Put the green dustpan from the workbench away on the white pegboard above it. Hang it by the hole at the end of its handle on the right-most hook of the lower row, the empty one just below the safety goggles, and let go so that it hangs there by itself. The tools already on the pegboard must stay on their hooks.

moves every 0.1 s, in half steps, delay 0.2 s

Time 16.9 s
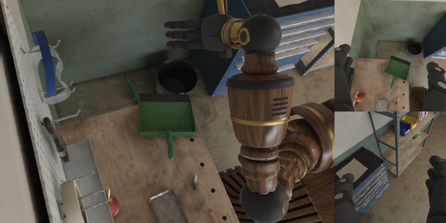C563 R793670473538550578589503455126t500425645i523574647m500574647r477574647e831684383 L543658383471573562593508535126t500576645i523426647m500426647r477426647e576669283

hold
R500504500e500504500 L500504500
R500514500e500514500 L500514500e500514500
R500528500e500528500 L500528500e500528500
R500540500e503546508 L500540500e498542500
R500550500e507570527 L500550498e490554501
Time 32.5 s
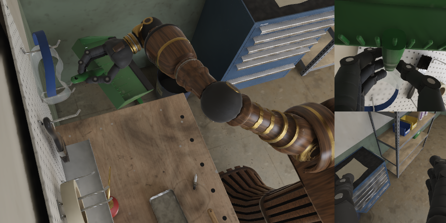C563 R793670473538550578589502455126t500425645i523574647m500574647r477574647e831684383 L473710377422524442563520425016t500517644i523485646m500484646r477488646e557668339

hold
L500498502
hold
L500498500
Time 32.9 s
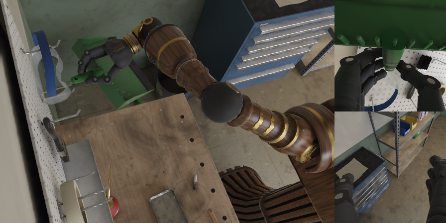C563 R793670472538550578589503455126t500425645i523574647m500574647r477574647e831684383 L473709376422524442563520425016t500517644i523485646m500484646r477488646e557668339

hold
L502496496
L503496492
R505498493 L504496496
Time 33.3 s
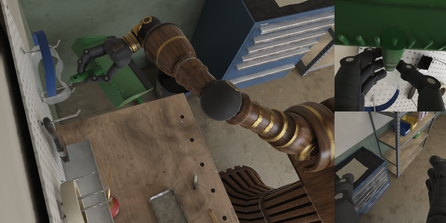C563 R792670473538550578589502455126t500425645i523574647m500574647r477574647e831684384 L472710377423524442563520425016t500517644i523485646m500484646r477488646e557668340

L504498504
L503498508
L500498504
R500500502
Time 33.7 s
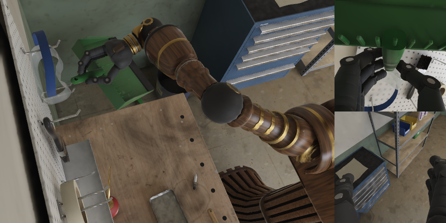C563 R793670472538550578589503455126t500425645i523574647m500574647r477574647e831685383 L473709376422524442563520425016t500517644i523485646m500484646r477488646e557668339

hold
hold
L502496496
R502500500 L504496496
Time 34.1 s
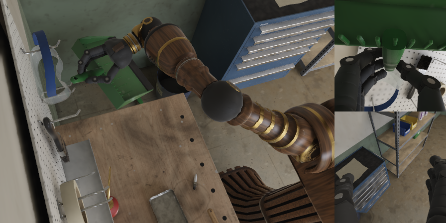C563 R793670472538550578589503455126t500425645i523574647m500574647r477574647e831685383 L473709377422524442563520425016t500517644i523485646m500484646r477488646e558668339

hold
R500500500 L502498496
hold
hold
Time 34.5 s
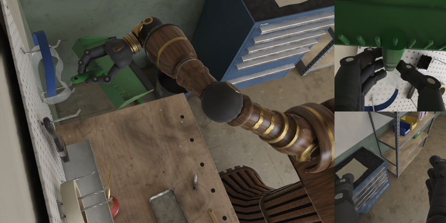C563 R793670473538550578589502455126t500425645i523574647m500574647r477574647e831684383 L473709376422524442563520425016t500517644i523485646m500484646r477488646e557668339

hold
Lt500474488m500521490r500508498
hold
hold
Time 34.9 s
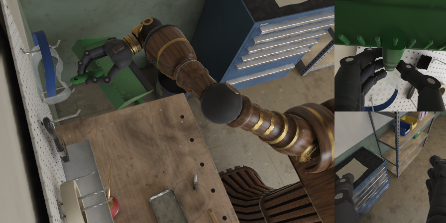C563 R793670473538550578589502455126t500425645i523574647m500574647r477574647e831684383 L473709376422524442563520425016t500517644i523485646m500484646r477488646e557668338

R502498496 L502498498
R500498498 L502498496
L500498496
hold
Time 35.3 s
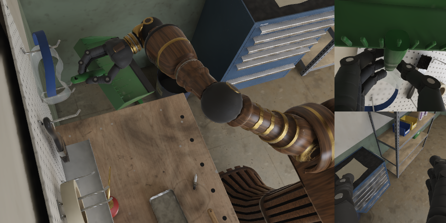C563 R793670472538550578589503455126t500425645i523574647m500574647r477574647e831684383 L473709376422524442563520425016t500518645i523486646m500484646r477488646e557668339

hold
hold
hold
L502498502
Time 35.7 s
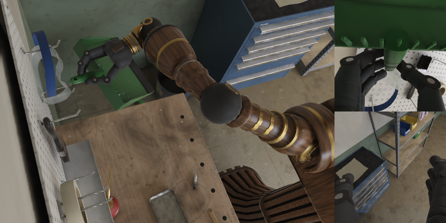C563 R793670473538550578589502455126t500425645i523574647m500574647r477574647e831684383 L473709376422524442563520425016t500518645i523486646m500484646r477488646e557668338

L502498502
hold
L502498502
L502498498
L504496498
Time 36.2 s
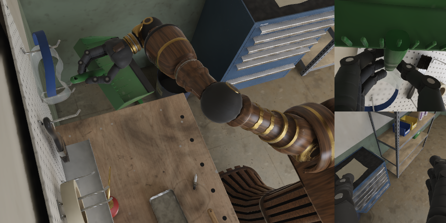C563 R793670473538550578589503455126t500425645i523574647m500574647r477574647e831684383 L473709377422524442563520425016t500518645i523486646m500484646r477488646e557668339

L502496502
L501498510
L501498512
hold
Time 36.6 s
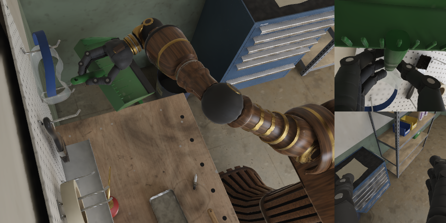C563 R793670472538550578589503455126t500425645i523574647m500574647r477574647e831684383 L473709376422525442563520425016t500518645i523486646m500484646r477488646e558668339

hold
hold
hold
R500500498
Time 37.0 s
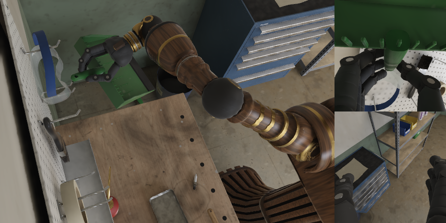C563 R793670473538550578589502455126t500425645i523574647m500574647r477574647e831684383 L473709378422524442563520425016t500518645i523486646m500484646r477488646e558667341

hold
hold
L502498498
hold
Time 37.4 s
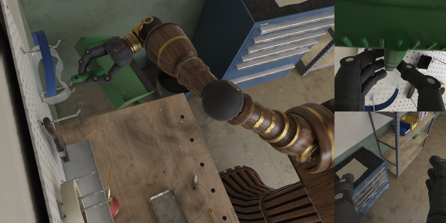C563 R793670473538550578589502455126t500425645i523574647m500574647r477574647e831684383 L473709377422524442563520425016t500518645i523486646m500484646r477488646e558667340

hold
R500498498 L499498494
L497500494
L498502498
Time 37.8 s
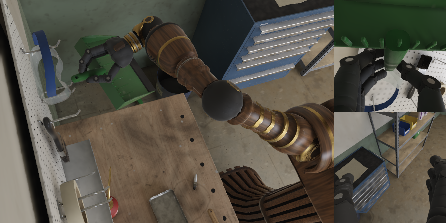C563 R793670472538550578589503455126t500425645i523574647m500574647r477574647e831684383 L473709377422524442563520425016t500518645i523486646m500484646r477488646e558667340

R500500500 L498504500
L498504498
L500504498
R504500498 L500502500
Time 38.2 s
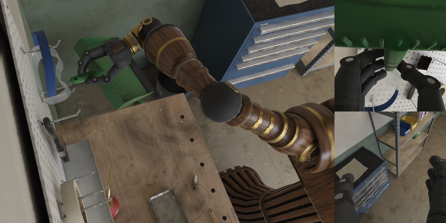C563 R793670473538550578589502455126t500425645i523574647m500574647r477574647e831684383 L472710377422524442563520425016t500518645i523486646m500484646r477488646e557668339

hold
hold
Lt500473487m500521490r500507499
hold
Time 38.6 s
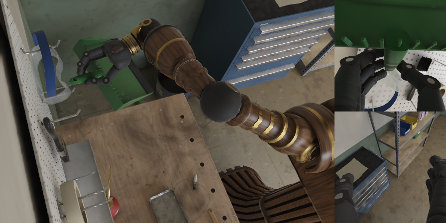C563 R793670473538550578589503455126t500425645i523574647m500574647r477574647e831685383 L472711376422524442563520425016t500518645i523486646m500484646r477488646e557669340

hold
hold
L504498500
hold
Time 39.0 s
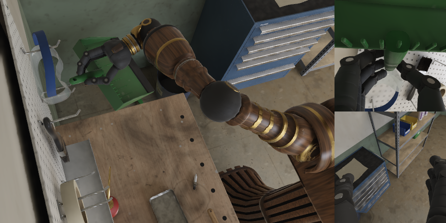C563 R793670473538550578589503455126t500425645i523574647m500574647r477574647e831684383 L472711377422524442563520425016t500518645i523486646m500484646r477488646e557669340

R502498496 L502496498
R502498500 L500498502
R502500502 L500498504
L500500504
